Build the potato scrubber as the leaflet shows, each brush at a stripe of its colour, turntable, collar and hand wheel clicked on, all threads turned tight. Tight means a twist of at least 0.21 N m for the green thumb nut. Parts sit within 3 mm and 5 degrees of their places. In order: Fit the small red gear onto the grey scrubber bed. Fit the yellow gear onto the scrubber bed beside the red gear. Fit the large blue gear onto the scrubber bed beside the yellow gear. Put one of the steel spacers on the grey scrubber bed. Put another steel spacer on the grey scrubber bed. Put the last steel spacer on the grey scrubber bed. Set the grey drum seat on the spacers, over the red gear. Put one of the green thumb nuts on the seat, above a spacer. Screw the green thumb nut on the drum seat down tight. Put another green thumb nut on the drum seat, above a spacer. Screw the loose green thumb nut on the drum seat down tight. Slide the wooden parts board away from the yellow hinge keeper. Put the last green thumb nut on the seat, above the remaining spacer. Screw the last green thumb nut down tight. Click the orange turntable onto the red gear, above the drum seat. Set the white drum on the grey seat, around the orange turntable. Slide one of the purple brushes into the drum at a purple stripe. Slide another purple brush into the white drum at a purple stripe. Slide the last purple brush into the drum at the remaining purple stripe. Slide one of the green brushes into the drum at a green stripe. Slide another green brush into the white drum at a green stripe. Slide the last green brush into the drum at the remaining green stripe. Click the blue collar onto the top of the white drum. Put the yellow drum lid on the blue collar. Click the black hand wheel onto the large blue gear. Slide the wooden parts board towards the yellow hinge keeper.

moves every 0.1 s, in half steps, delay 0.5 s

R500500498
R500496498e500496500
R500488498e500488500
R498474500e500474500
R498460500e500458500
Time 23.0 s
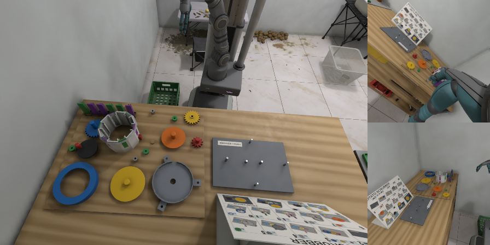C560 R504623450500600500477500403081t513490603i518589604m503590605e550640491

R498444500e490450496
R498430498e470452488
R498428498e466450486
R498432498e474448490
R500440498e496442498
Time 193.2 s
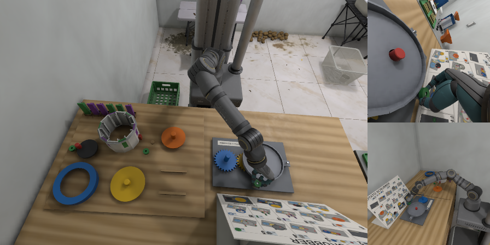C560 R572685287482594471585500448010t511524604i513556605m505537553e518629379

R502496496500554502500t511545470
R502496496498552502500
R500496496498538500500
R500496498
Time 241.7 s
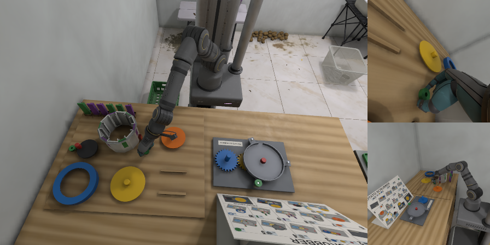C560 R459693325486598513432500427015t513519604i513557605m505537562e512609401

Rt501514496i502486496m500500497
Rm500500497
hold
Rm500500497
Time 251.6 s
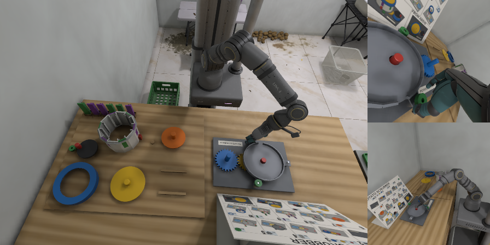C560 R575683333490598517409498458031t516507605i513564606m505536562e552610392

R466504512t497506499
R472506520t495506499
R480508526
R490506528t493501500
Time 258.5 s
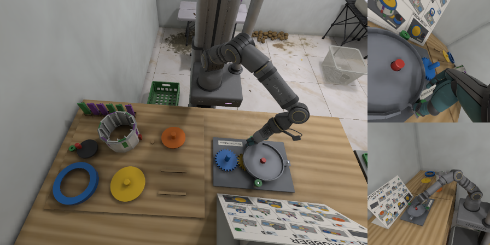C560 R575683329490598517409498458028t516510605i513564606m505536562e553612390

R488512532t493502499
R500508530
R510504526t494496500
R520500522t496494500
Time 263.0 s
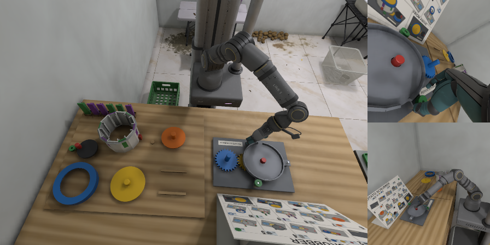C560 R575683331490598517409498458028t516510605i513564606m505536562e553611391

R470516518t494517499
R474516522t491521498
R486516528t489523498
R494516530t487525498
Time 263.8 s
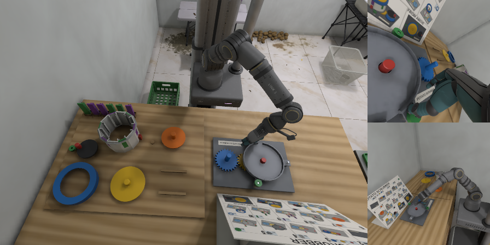C560 R570683330493598516409500459035t525502604i513564606m505536562e549608393

R512512512t473515497
R512508506t472508498
R510506498t473502498
R506502492t473497499
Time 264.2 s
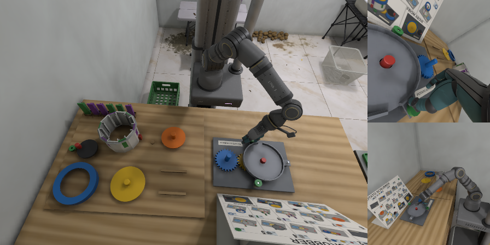C560 R572683333494599515409500459023t530515603i513564606m505536562e549608394

R498496486t473493499
R488492484t476489499
R480490486t479486499
R476492488t485484499
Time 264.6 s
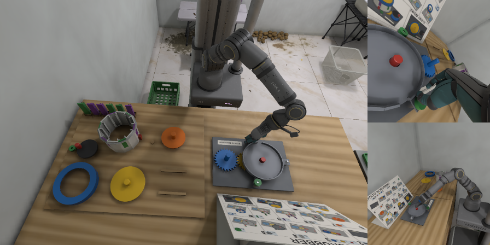C560 R575684333492598516409499459007t522531601i513564606m505536562e551609393

R474496490t509489503
R472500496t518494504
R472506504t518498504
R472512510
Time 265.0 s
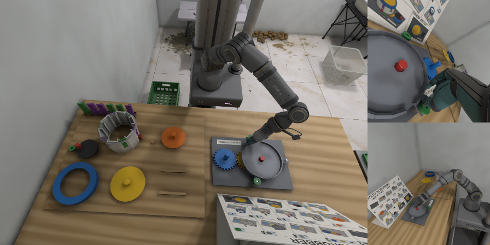C560 R575684330491598517409498459008t507530601i513564606m505536562e552611391

R476516516t507502501
R484520520t506504500
R494520524t504506500
R502522526t502507499
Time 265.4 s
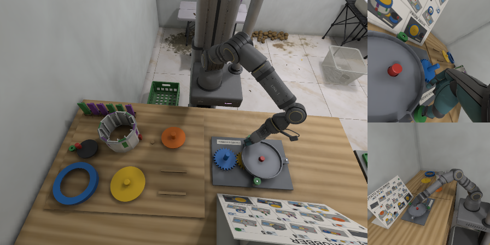C560 R572683329490598517409498458023t502514603i513564606m505536562e551610391

R512520526t499508500
R518520522t497507500
R522518518t494504501
R522518512t492500501
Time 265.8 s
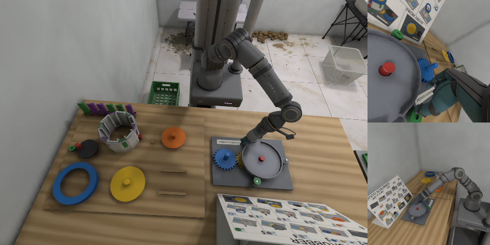C560 R569682331492598516409499458028t513510605i513564606m505536562e549608393

R522518504t490495501
R520516498t490491502
R518514490t491488502
R514510482t493486502
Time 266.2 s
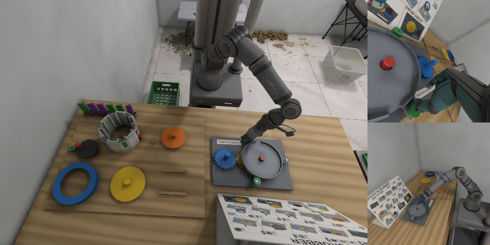C560 R570682333493598516409500458019t520518603i513564606m505536562e549607395

R506504480t496483502
R496498476t500480503e498512484
R488496478t504480503e492508488
R482498482t506482502
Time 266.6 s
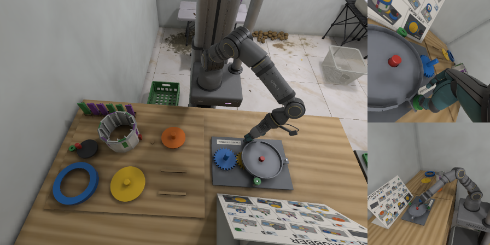C560 R574683334492598516409499458012t514526602i513564606m505536562e551608394

R474498488t505498500
R472500496t504506499
R470506504t502509499
R472514512
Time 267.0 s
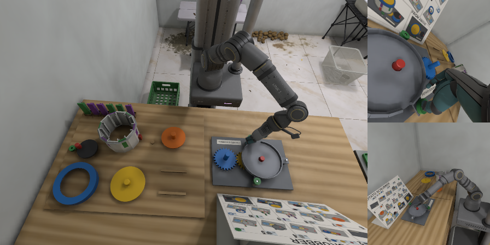C560 R574683331491598517409498458018t505520603i513564606m505536562e552610392

R476516518t500505500
R482516524t497506500
R492516526t494508500
R500516530t491510500
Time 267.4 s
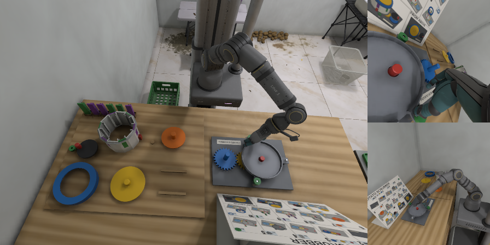C560 R571683329490598517409498458028t512510605i513564606m505536562e550610391

R510516528t488508500
R516514526t486505500
R522514522
R524512518t482496500
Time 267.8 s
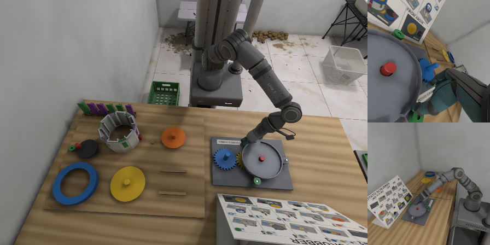C560 R569683330492598516409499458029t520509605i513564606m505536562e549608393

R530508514t480491501
R534504512t478486501
R530502512t476481501
R520500512t475478501
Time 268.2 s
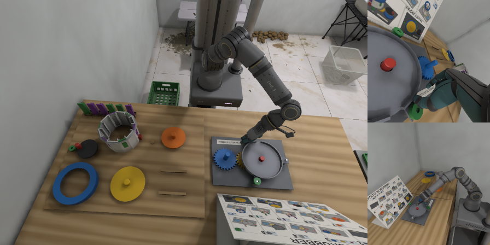C560 R570683333492598516409499459016t524522604i513564606m505536562e549607394

Rt476479499
Rt498493500
Rt512502502
Rt515506502
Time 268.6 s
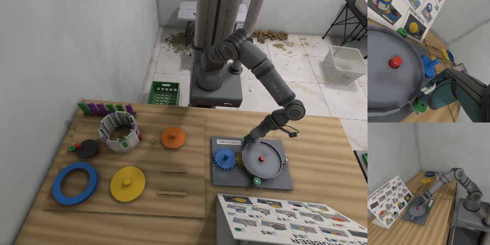C560 R575683333491598516409498459008t520530602i513564606m505536562e552609393

Rt511506501
R500496502496490496500
R502494502492480494500
R500494504488470490500
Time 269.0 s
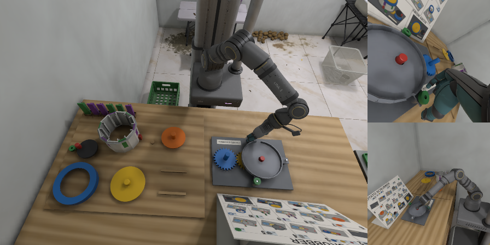C560 R577684335490598517409498458030t497508602i513564606m505536562e552610393

R498496504486464488500
R498498504484462486500
R498498504484460486500
R498498502486462486500
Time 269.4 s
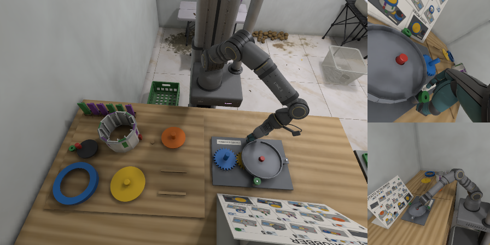C560 R577684335490598517409498458024t511514604i513564606m505536562e552609393

R496498502488466488500
R496498502492476492500
hold
R498500500
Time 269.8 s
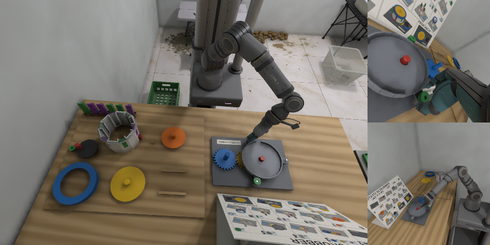C560 R577683335494599508418500443024t512514604i513564606m505536562e549604399

hold
hold
hold
R494502504
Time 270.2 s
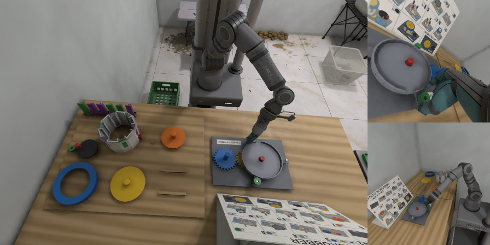C560 R577683335499600501430500429023t512514604i513564606m505536562e546600406

R490504508
R490510510498500498500
R492514508
hold
R498508500500500500500
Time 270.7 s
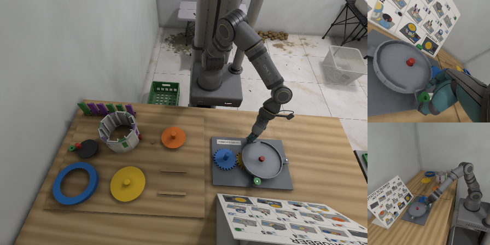C560 R577683335500600500432500427023t512514604i513564606m505536562e546599407

hold
hold
hold
Rt501502500i500497500
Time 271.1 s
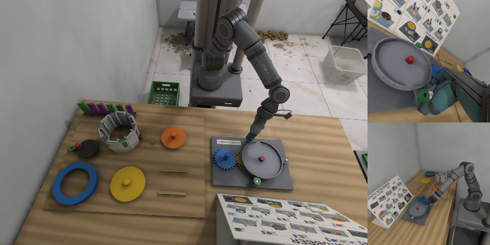C560 R576684337500600499432500427023t512514604i513564606m505536562e546599408

Rt501504500i500494500
Ri499494500
Rt500504500i499494500
Rt500504500i500494500
Rt500504500i500493500
Rt500504500i500498499
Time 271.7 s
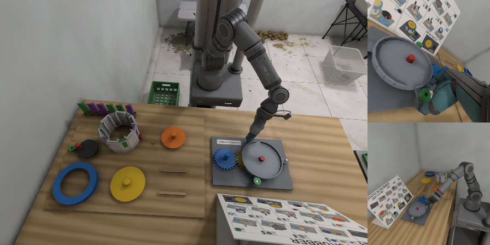C560 R576685337500600499432500427022t512515604i513563606m505536562e546599408

Rt501515496i502483494m500500499
Rt503531487i506468484m500500497
Rt506543476i510458472
R498498502500502500500t506543474i510457470m500500497
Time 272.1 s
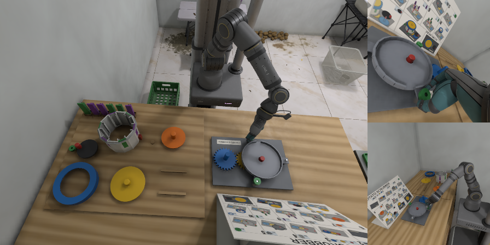C560 R576685336500600499432500427014t513519605i513557606m505536562e546599408

R496498502500516500500t504543473i510457468m500500497
R494498504500530500500t502541474
R494498502500544500500t502540475m500500497
R494498502502550500500
R494498502502554500500e510522460
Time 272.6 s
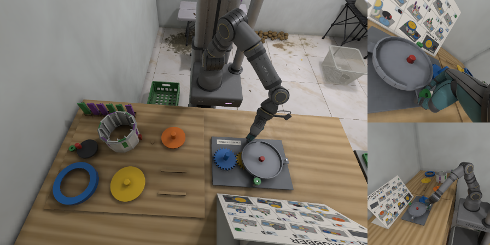C560 R576685336500600499432500427008t516524603i513554605m506536560e546599408

R496498504502554500500m500500498
R496498504500554500500
R496498504500554500500
R496498504500554500500t501540475m500501498
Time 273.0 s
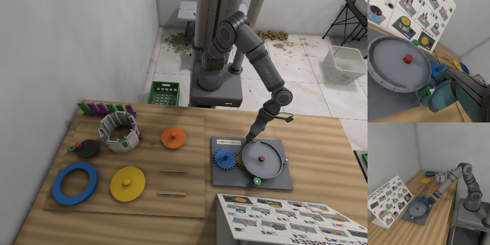C560 R576685336500600499420500440007t517525603i513554605m506536556e547601404

R496498504500554500500
R496498506502554500500
R498498506502554500500
R498498506502554500500
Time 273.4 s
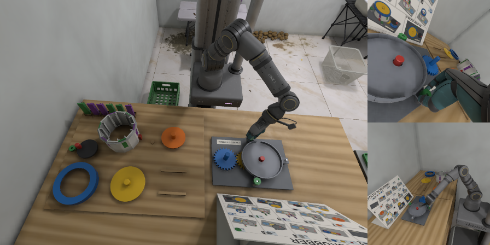C560 R576685336500600499407500464007t517525603i513554605m506536554e549604398

R498498506500554500500
R498498506500554498500
R498496506500554498500
R500498506502554498500
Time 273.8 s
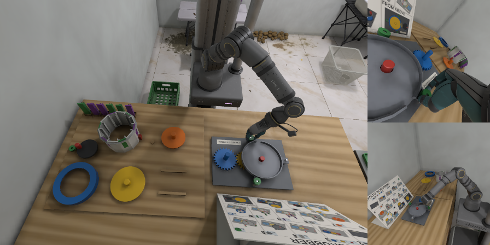C560 R576685336500600499400500492008t516526603i513554605m506537553e552608394

R500496506502552500500
R500498506502538500500
hold
R502498508500510500500
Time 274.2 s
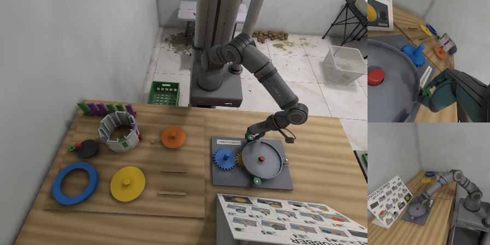C560 R576685336500600499402500520008t515526603i513554605m506537553e554612390

hold
hold
hold
R498498502500500500500
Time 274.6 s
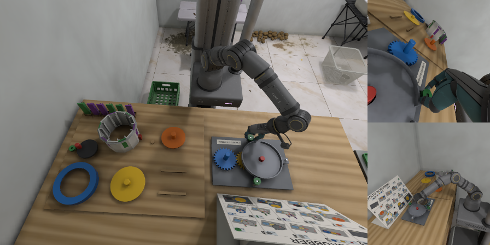C560 R576685336500600499408500540008t512525603i514554605m506537553e555615387

hold
hold
hold
hold
R498498502500500500500
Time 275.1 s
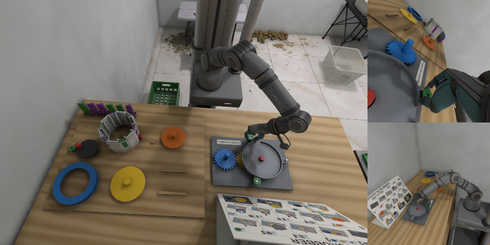C560 R576685335500600499409500542008t511526603i514554605m506537553e555616387

hold
hold
Rt510539475
hold
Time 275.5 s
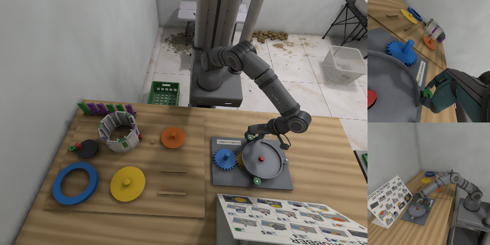C560 R576685335500600499409500542007t510526603i514554605m506537553e555616387

Rt506524490i504473487
Rt500502499i500497499
Rt500499500i500501500
Ri500502500
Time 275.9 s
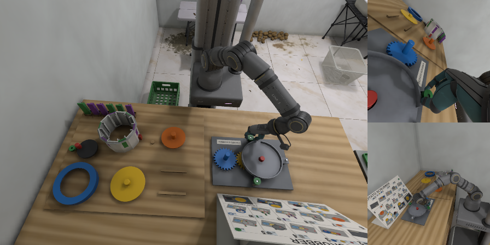C560 R575685335499600498409500542007t509526603i514553604m506537553e555616387

Rt500499500i500502500
Ri500502500
Rt502491500i500509500m500499503
Rt503489501i499511501m500499506
Rt505488501i499509500m500499507
Rt506489501i499502500
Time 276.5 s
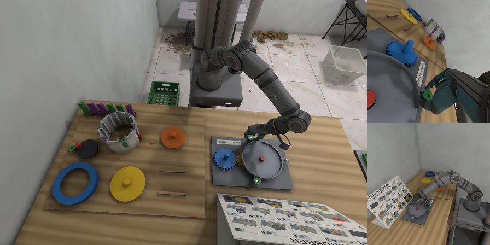C560 R575685335499600499409500542011t508523603i514555605m506537553e555616387

Rt506490501i499498500m500500504
Rt507490501
Rt508489501
Rt508489502
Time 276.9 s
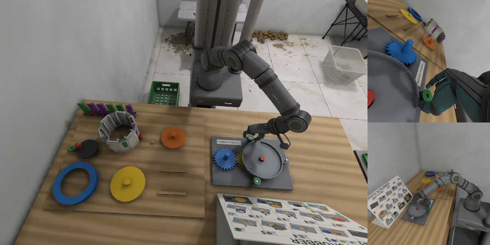C560 R575685336499600499409500542020t509518603i513566605m506536558e555616387

Rt509489502
hold
Rt510488501
R502498496500498500500
R506490502500492498500t510488500
R510484506500482498500t510487500
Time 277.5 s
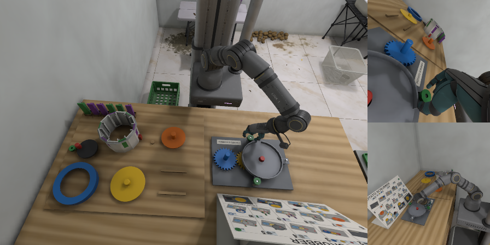C560 R575685336499600499409500542021t510517604i513564605m506536562e555615387

R508486506500470498500t510487500
R504492504500460500500
R500496502500454500500t496504500
R498496500500450500500t492509500
R498498500500450500500t492510500
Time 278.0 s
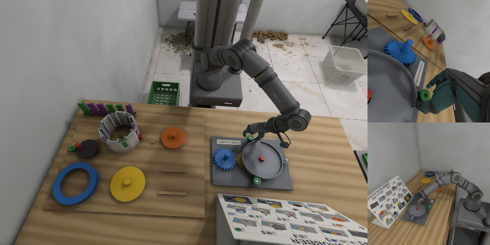C560 R576684337500600499408500538024t514514605i513564605m506536562e555614388

R498498500500450500500
R500500500500450500500
R500498500500450500500
R498500500500450500500
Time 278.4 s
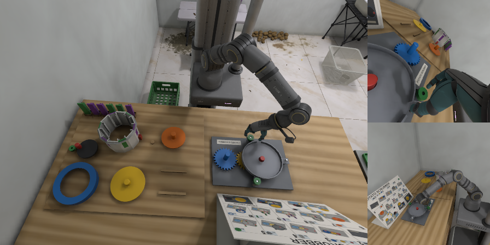C560 R577683337500600499402500520031t519506605i513564605m506536562e554612391

R498498500500450500500
R496498500500450500500
R498498500500450500500
R498500500500450500500
